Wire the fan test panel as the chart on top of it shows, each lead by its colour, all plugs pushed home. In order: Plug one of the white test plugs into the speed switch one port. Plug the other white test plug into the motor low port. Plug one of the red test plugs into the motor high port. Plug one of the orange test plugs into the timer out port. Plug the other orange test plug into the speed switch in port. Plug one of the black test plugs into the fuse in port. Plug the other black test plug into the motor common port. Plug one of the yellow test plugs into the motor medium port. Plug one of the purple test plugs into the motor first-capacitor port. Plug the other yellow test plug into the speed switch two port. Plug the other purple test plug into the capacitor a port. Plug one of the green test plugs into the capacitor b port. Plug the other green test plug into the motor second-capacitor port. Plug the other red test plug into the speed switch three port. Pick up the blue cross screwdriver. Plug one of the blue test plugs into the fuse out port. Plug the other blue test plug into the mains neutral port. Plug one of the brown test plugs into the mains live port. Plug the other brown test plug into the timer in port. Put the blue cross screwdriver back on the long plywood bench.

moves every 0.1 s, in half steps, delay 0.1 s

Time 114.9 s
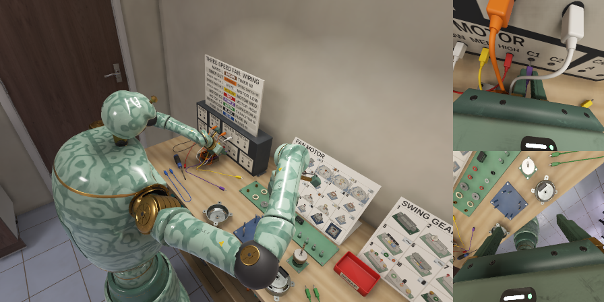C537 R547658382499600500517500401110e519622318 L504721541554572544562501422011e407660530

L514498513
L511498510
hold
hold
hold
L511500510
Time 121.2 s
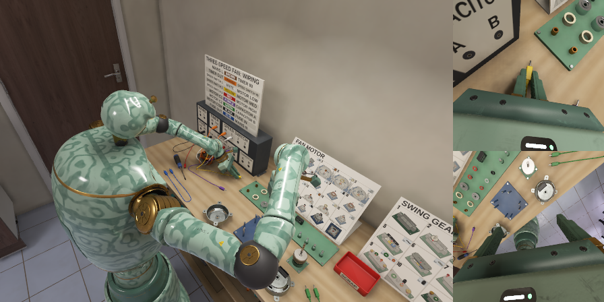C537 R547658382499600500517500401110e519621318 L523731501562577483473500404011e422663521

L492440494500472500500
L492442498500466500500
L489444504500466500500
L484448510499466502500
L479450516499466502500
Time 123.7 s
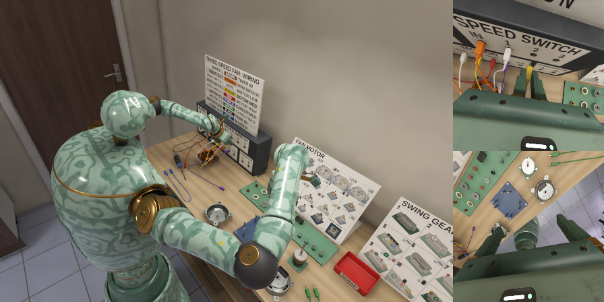C537 R547658382499600500517500401110e519621318 L513694526550577540562500422011e417643528

L519504511
L514498511
L514498511
L511498510
hold
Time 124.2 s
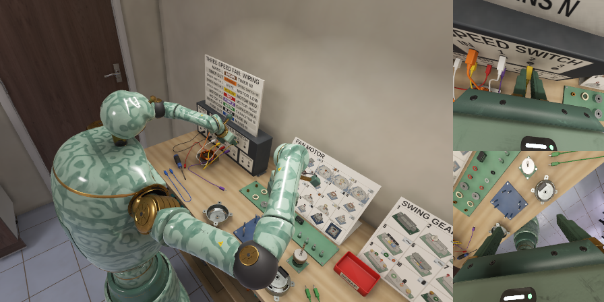C537 R546658382500600500517500401110e519621318 L517695529550577540562500422011e421645526

hold
hold
L509502509
L517504515
L519504516
L515506514
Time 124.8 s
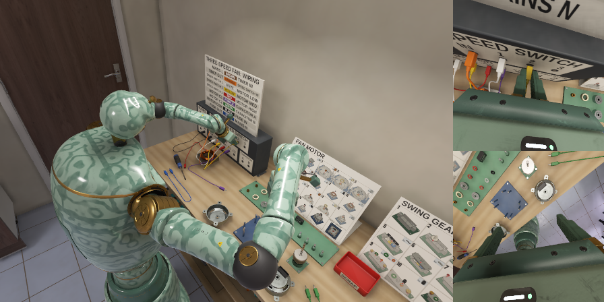C537 R546658382500600500517500401110e519621318 L518695529550577540562500422011e422645525

L514506513
hold
L507502508
L501500503
hold
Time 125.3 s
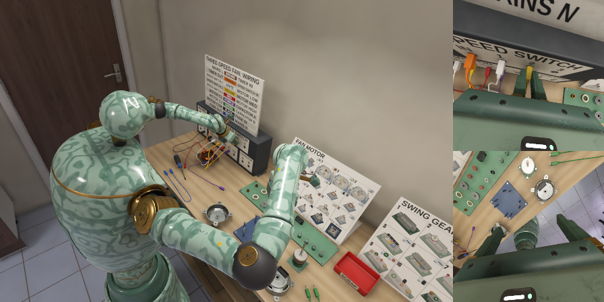C537 R546658382500600500517500401110e519621318 L519695530550577540562500422011e422646525

L502500501
hold
hold
L502500501501500498511
L498496499
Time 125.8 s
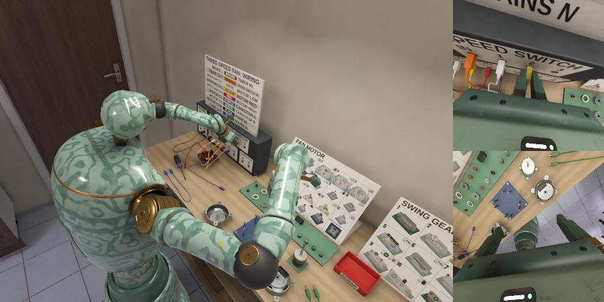C537 R547658382499600500517500401110e519621318 L519695530550577540562500422011e422646525

L486480489e490480506
L469460476500502500485
L456456468502510501500
L452464461500520500500
L457482460500528500500
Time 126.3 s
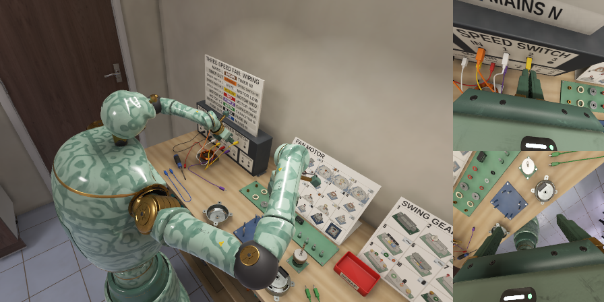C537 R547658382499600500517500401110e519621318 L512688524553576538558500419004e417641528

L463502458499532502500
L469518454499534502500
L474524452500536500500
L480526453500536500500
L482528454500536500500
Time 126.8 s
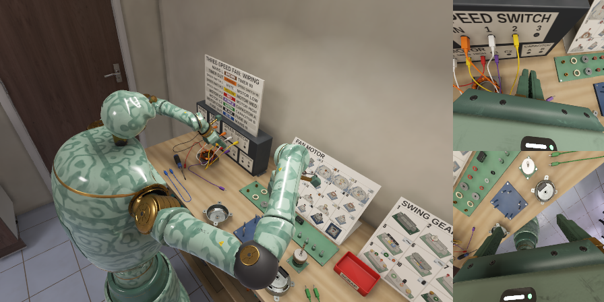C537 R547658382499600500517500401110e519621318 L503691512562576520530501405004e405643533

L484530455500536500500
L484530455500536500500
L484532455497534501500
L484530455497534501500
L484530455500536500500e493510501
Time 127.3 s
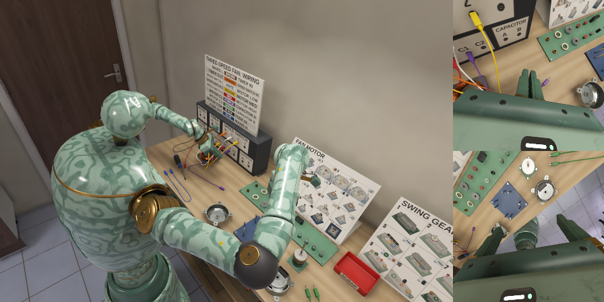C537 R547658382499600500517500401110e519621318 L499699499564577498497500400004e400648533

L484532455501536498500e496508500
L486532455500534500500e498512499
L485532457500534500500
L489536463500536500500
L493540468500534500500
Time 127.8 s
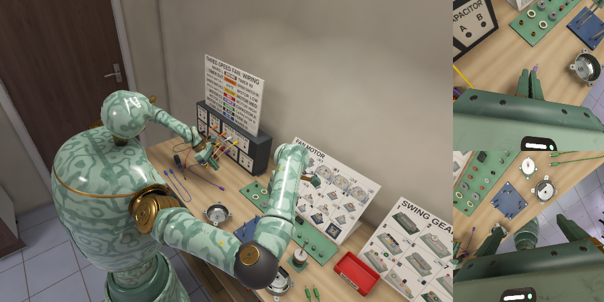C537 R547658382499600500517500401110e519621318 L495708487560577477464501407004e400652533

L509540473500530500500
L522534477500526500519
L525526481
L520518485500504500500
L512510493
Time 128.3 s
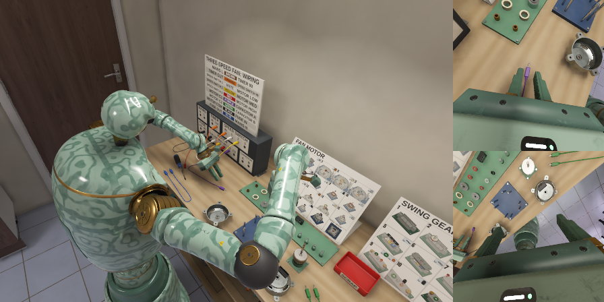C537 R547658382499600500517500401110e519621318 L499717481554577465445500416023e406656531

L506504496
hold
hold
hold
L503536495
L504570491
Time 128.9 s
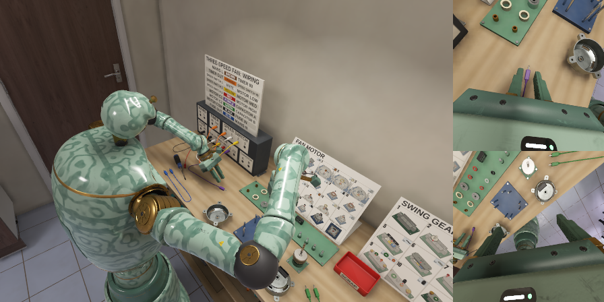C537 R547658382499600500517500401110e519621318 L501719480553577465445500417023e408658530

L505564494
L501540498
L498520499
L500506500500498500478
L500504500
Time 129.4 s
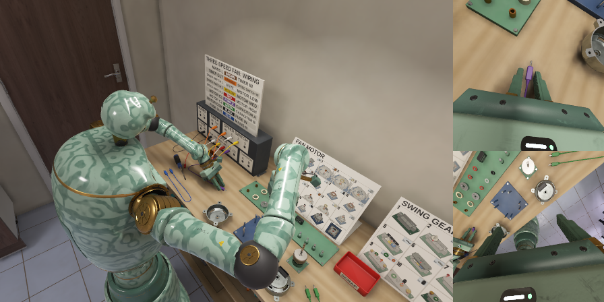C537 R547658382499600500517500401110e519621318 L502732479554577465445500417023e410665527

hold
hold
L498500499
L498478499e501482507
L498452499500494500500e499468511
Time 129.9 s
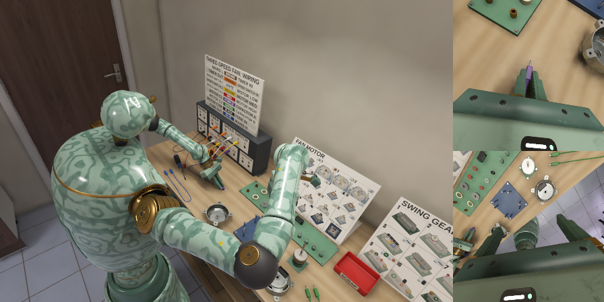C537 R547658382499600500517500401110e519621318 L502732479554577465445500416011e410665527

L501438507500472500500e490472511
L503438517499450502500
L509448533500440500500
L515460547500438500500
L517476557500436500500
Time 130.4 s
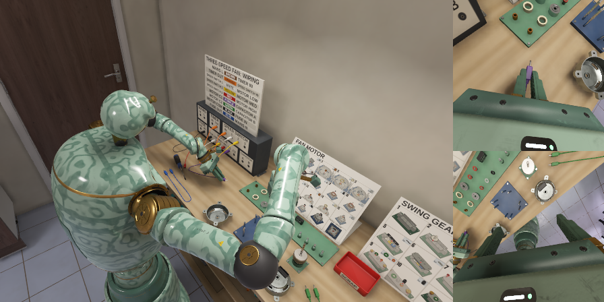C537 R547658382499600500517500401110e519621318 L503717483562577484474500403011e408660529

L517488561500436500500
L517496561500436500500
L519502562500438500500
L522506561502438501500
L525510559502440501500
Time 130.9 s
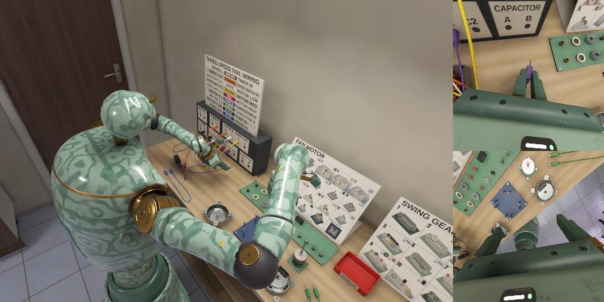C537 R547658382499600500517500401110e519621318 L508714500561577521533500406011e413663526

L534516554500456500500e543504474
L539520548500476500500
L532512535
L521504521
L514500511
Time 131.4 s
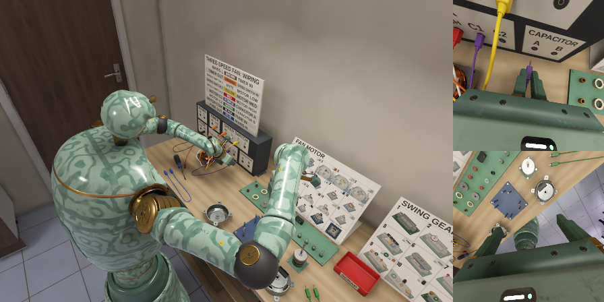C537 R547658382499600500517500401110e519621318 L516717513550576540562500422011e423665520

L509500504
L504500502
hold
L498500499
hold
L500502500
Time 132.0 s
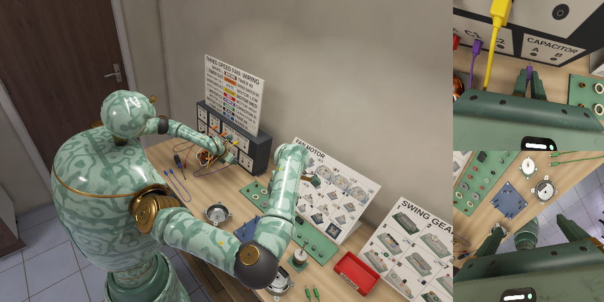C537 R547658382499600500517500401110e519621318 L519718515551576540562500422011e424665519

L512512503
L523520507
L522514510501500498500
L517504510
L515498514
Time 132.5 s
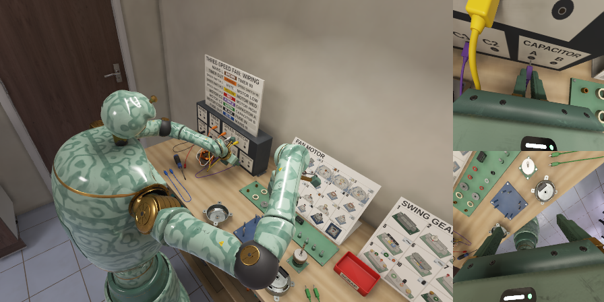C537 R547658382499600500517500401110e519621318 L522721517550576540562500422011e427666517

L514498513
L511498510
hold
hold
hold
L509502509
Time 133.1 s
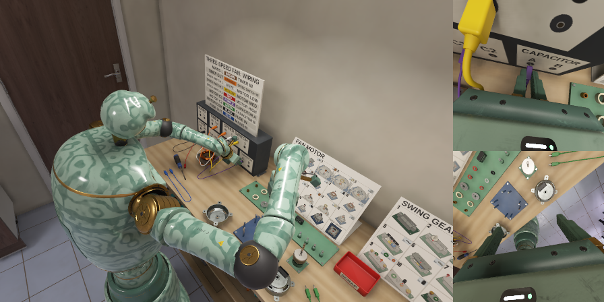C537 R547658382499600500517500401110e519621318 L525721519551576540562500422011e429666516

L517504515
L519504516
L515506514
hold
hold
